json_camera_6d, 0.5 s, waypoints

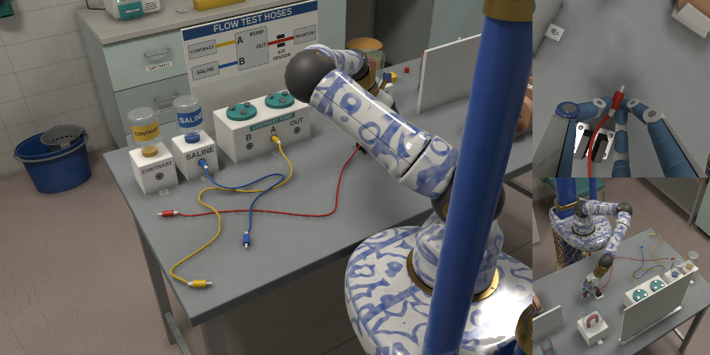R 336 -126 1332, 51 58 63, 38 50 -77, 6, tips 0 -22 145, 7 1 148, -3 2 145. Base. Camera 720, -6 -82 -57
{"arm": {"position": [0.336, -0.126, 1.332], "rotation": [0.768, -0.639, -0.033, 0.384, 0.502, -0.775], "gripper": 0.006, "thumb": [0.000, -0.022, 0.145], "index": [0.007, 0.001, 0.148], "middle": [-0.003, 0.002, 0.145]}, "base": [0.000, 0.000, 0.000]}

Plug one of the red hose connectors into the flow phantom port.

{"arm": {"position": [0.344, -0.107, 1.348], "rotation": [0.769, -0.639, -0.033, 0.384, 0.502, -0.775], "gripper": 0.023, "thumb": [0.000, -0.001, 0.135], "index": [-0.025, -0.015, 0.121], "middle": [0.023, -0.013, 0.122]}, "base": [0.000, 0.000, 0.000]}
